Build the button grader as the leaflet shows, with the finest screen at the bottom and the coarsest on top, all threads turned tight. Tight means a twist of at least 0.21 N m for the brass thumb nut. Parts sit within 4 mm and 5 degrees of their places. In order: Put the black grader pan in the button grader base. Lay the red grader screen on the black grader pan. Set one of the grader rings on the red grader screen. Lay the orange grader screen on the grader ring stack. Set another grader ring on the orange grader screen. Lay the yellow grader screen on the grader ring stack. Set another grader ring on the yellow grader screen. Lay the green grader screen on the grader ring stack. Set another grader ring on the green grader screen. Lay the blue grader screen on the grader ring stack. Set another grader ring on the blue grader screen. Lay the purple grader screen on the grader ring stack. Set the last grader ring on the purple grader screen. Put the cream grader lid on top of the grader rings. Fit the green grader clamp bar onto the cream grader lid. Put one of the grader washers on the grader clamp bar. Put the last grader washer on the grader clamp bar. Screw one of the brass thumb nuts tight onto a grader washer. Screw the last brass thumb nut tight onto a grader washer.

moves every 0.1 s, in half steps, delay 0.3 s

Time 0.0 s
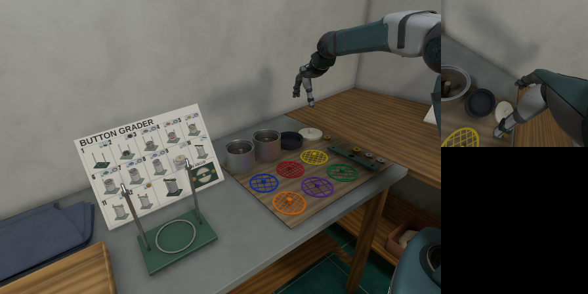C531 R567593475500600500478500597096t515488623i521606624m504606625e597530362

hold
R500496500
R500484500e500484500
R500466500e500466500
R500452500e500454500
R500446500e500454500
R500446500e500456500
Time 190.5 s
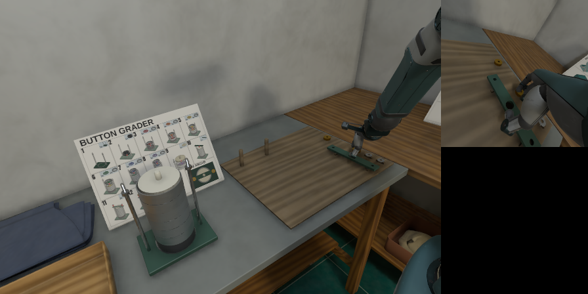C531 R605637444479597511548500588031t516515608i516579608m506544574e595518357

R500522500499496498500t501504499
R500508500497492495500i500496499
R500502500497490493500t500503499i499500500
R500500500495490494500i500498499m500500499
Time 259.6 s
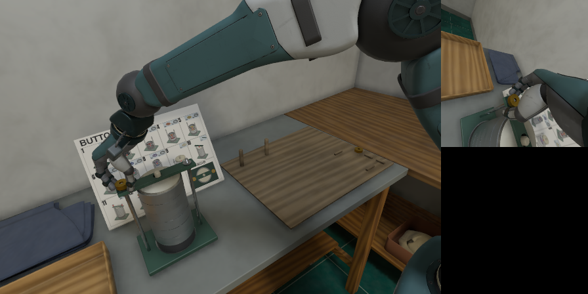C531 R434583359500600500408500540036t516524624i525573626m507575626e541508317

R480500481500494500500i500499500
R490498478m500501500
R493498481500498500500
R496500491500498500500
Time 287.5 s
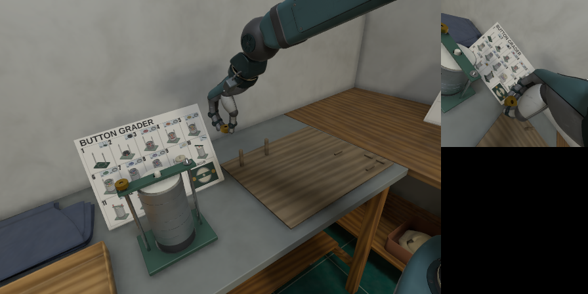C531 R491571391500600500430500572023t516527624i524563625m507565625e573496311

R427510461500486500500
R453522475498492501500
R476526487
R491520495
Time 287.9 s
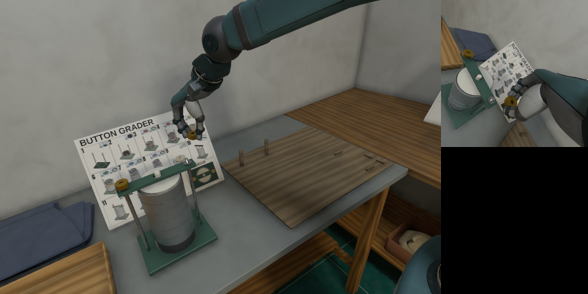C531 R471569382501600500421500561023t516527624i524563625m507565625e565498313

R497508497
hold
hold
hold
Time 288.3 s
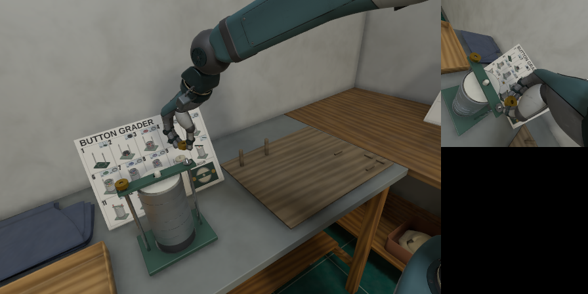C531 R467574379500600500419500559023t516527624i524563625m507565625e561499315

hold
R500502500
R500506500
R500510500
R500512500
R500512500
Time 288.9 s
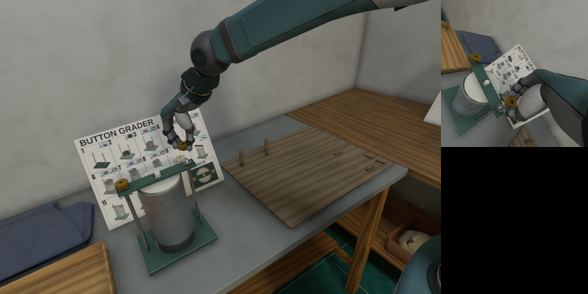C531 R467574379500600500419500559023t516527624i524563625m507565625e561499315

R502512499
R502512499
R501512502
R501512502t500513496
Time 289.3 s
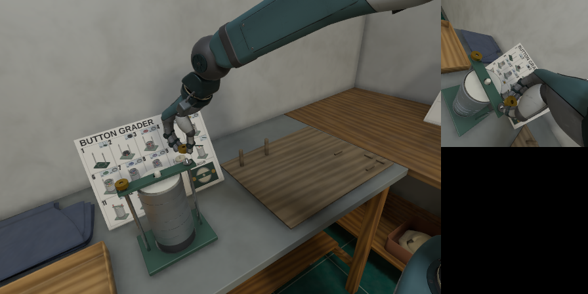C531 R467576379500600500419500559023t516527624i524563625m507565625e561499315

R500512500
R500512500
R500512500
R500512500
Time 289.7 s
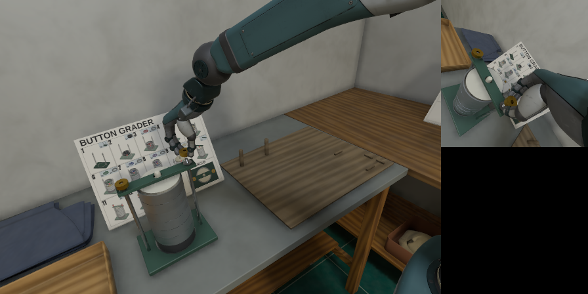C531 R467579379500600500419500559023t516527624i524563625m507565625e560499316

R500510500
R500508500
hold
hold
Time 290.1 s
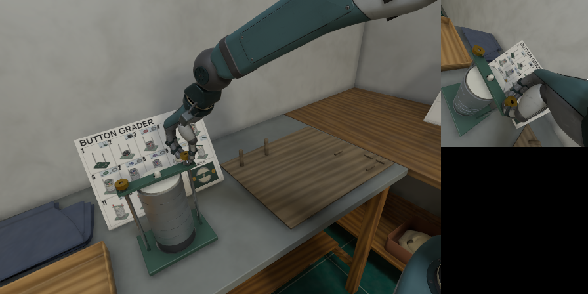C531 R467581379500600500419500559023t515527624i524563625m507565626e560500316

hold
Rt501509498i499496499m499495498
R500498500t500503500i500499500m500499500
R506498508t500499500i500501500m500501500
R510498517500504500500t500497500i500503500m501504500
R507500530500506500500t500497500i500503500m500504500
R498500534
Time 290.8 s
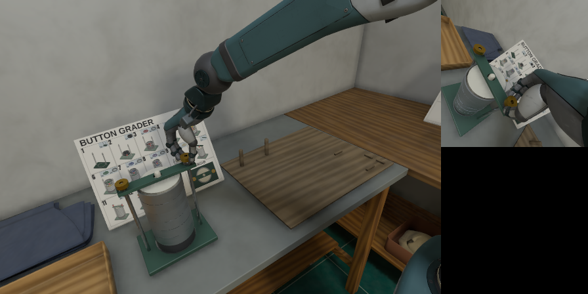C531 R467582379500600500419500559024t515526624i524564626m506565625e559500316

R484502508500498500500i500504500m500503500
R474500477500492500500
R469498457500490500500
R469500452501490502500t506505500
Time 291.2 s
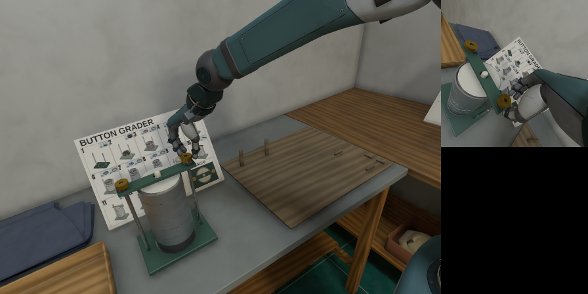C531 R467582384500600500421500561031t515523624i524567626m507569626e558501318

R494500454501492502500t507508499
R526500461t503506499
R541498492500504500500t500502500
R537500527498510501500m500499500
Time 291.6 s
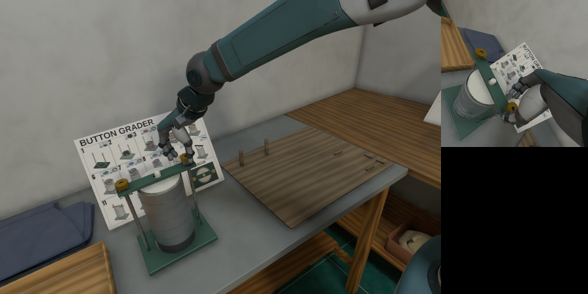C531 R462582377500600500417500556037t514519625i524570626m507571626e557501317

R536502550499514498500t499499500m499497499
R540502554499514498500m498493498
R511502548i499496499m498493498
R475502536500502500500i498493499m500498500
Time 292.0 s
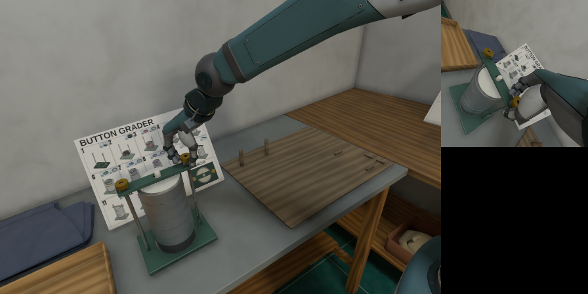C531 R467582375499600501418499557035t516524624i524571626m508577627e562499314

R457502507500496500500
R461500474500490500500m500501500
R468498455500488500500i500501500m500501500
R469500451500490500500t506505501
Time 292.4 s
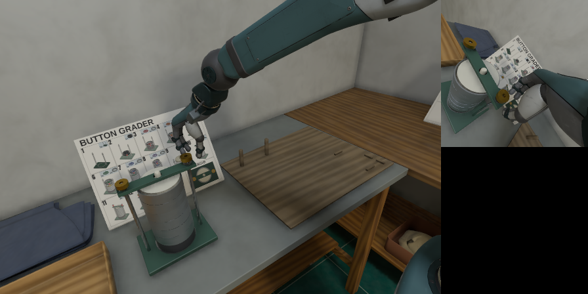C531 R469582384500600500422500562032t516523624i524570625m506569625e559500318

R493500455501494502500t507508500
R527500463t503506500
R543498493500504500500t500501500
R537500527500508500500
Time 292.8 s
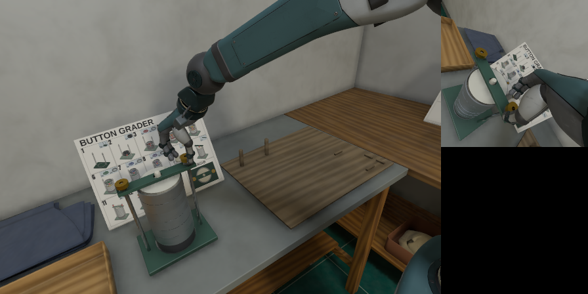C531 R462582377501600500417501556036t514519624i523570625m506570625e557501317

R536502550499512498500t499499500
R540502554499514498500m499493499
R511500548i500496500m499492499
R475502536500502500500i499492499m500498499
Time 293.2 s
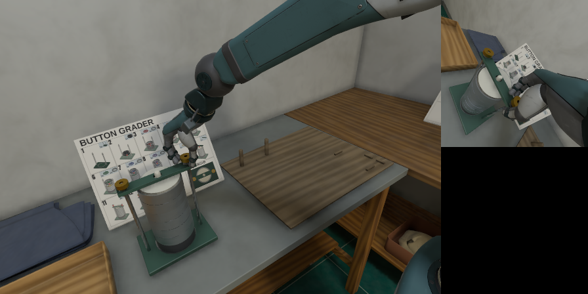C531 R467582375500600501418499557035t516524624i523571625m508577626e561499314

R457502507500496500500i500497500
R461500474500490500500m500502500
R467496456500488500500i500501500
R470500450501490502500t507504500
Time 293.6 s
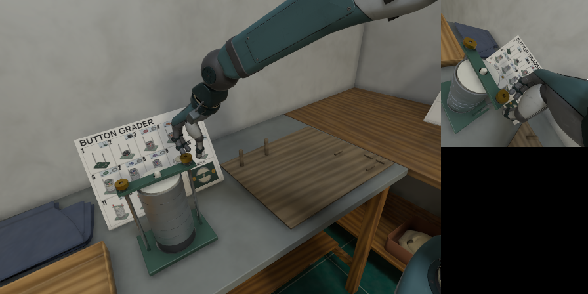C531 R469582384500600500422500562031t515524624i524570626m506569625e559500318

R494502454501494502500t508508500
R527500463
R541496494500504500500t500501500
R537498527500510500500
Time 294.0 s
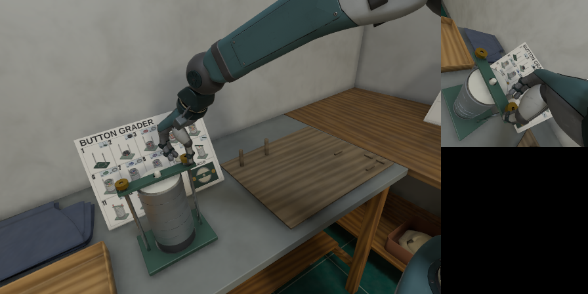C531 R462582377500600500417500556037t513519625i524570625m506570625e557501317

R536504550499512498500
R540502554499512498500m499492499
R511500548m499492499
R475502536i498492499m500498500
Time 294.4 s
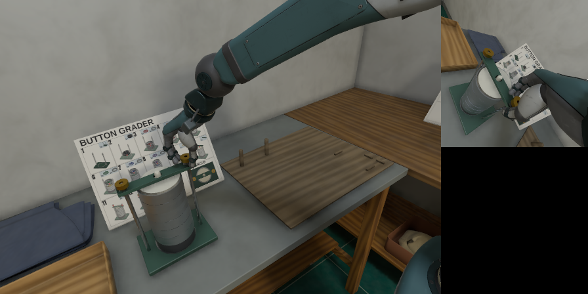C531 R467582375499600501418499557035t516524625i524570625m508577626e562499314

R457502507500496500500i499496500
R461502474500492500500i500499500m500502500
R468498455501490502500
R471500452500490500500t507504500
